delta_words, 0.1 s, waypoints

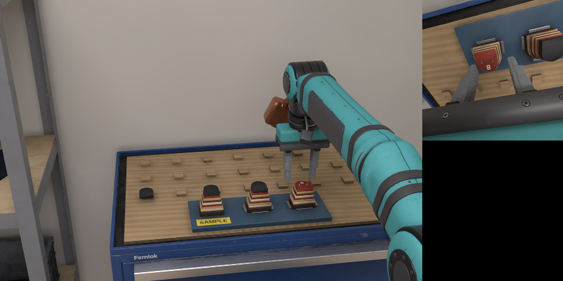R 197 600 1049, 0 100 0, -99 0 -13, 47. Base. Camera 705, 0 44 90, 100 1 0

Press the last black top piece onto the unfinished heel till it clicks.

R left 33 down 2 away 9 B500500500
